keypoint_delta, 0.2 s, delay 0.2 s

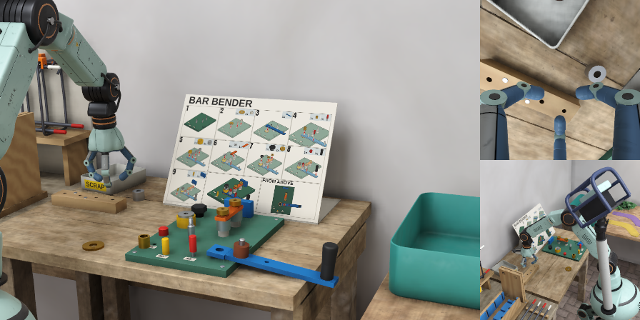R -348 526 1741, 1 100 5, 89 1 -45, 51, tips 0 -33 135, 29 17 135, -29 17 134. Base. Camera 570, -1 26 96, 100 2 0

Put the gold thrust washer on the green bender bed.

R504500398494500491507498499t500500500i500500500m500500500 B500500500
